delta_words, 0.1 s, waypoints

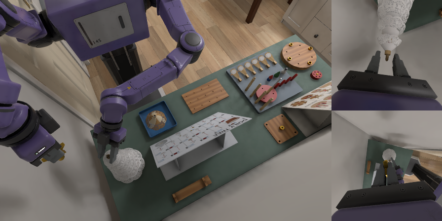R -266 389 70, -12 98 -15, -77 0 64, 10. L -243 647 103, -27 71 -65, 93 0 -38, 36. Camera 973, -5 92 39, 100 6 0

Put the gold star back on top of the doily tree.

R right 11 down 45 away 19 tipaway 2 cw 6 tipright 2 close 10 L right 25 up 28 away 34 cw 1
